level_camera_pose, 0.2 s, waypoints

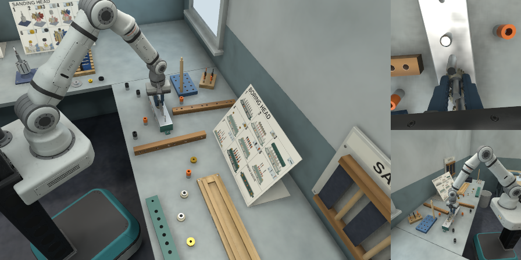R -139 949 1053, 0 100 0, -96 0 -26, 19. Base. Camera 1019, 3 73 68, 100 -4 0
R465737513500600500404500474019 B500500500

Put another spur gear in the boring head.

R465738513500600500404500474032
